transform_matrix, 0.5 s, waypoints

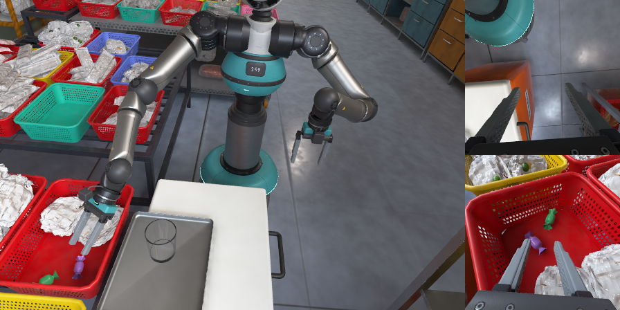R 590 -448 76, 60 -37 -70, -52 -85 0, 42. L 278 196 196, 0 0 -100, -1 100 0, 80. Camera 1063 -79 831, -77 3 -63, -4 100 9
right matrix: 0.603 -0.520 0.605 0.590 -0.364 -0.854 -0.372 -0.448 0.710 0.004 -0.705 0.076; gripper: 0.042
left matrix: -1.000 -0.007 0.003 0.278 -0.007 1.000 -0.003 0.196 -0.003 -0.003 -1.000 0.196; gripper: 0.080

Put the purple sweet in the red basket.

right matrix: 0.603 -0.521 0.604 0.562 -0.365 -0.853 -0.373 -0.433 0.709 0.005 -0.705 0.142
left matrix: -1.000 0.000 0.000 0.278 0.000 1.000 0.000 0.197 0.000 0.000 -1.000 0.197
